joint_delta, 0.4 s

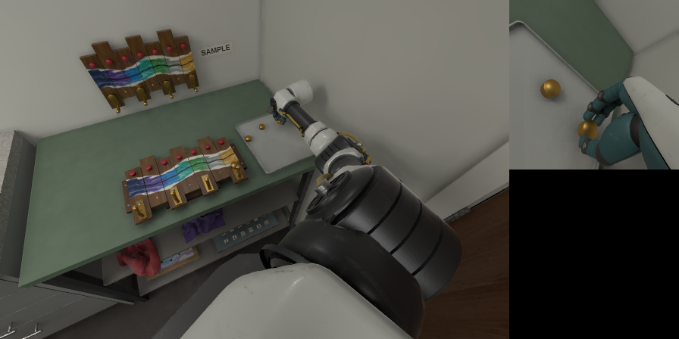R joints 18 48 60 39 -49 -4, 450 -666 47, -5 -13 -99, 95 -32 0, 20, tips 16 26 124, 24 61 125, 6 62 125, -10 42 56, -22 42 51. Torso joints 441. Base. Head -48 54. Camera 41 -61 685, 40 -43 -81, -74 -67 0

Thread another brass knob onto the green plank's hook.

R433480681485441525485t501512497i499493498m500496498r500500500l501499500 B500500500
